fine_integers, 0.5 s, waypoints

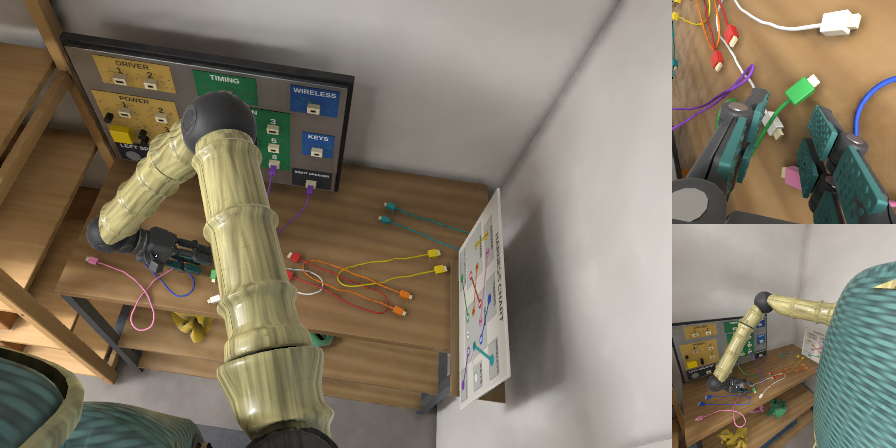R 646 -84 808, -9 -76 -65, -6 65 -76, 36. Camera 33 -214 1954, 49 -17 -85, -21 -98 8
64581,-8444,80817,309,-27580,12679,3637

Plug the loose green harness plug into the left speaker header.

64519,-9279,82567,1125,-30231,3878,5179
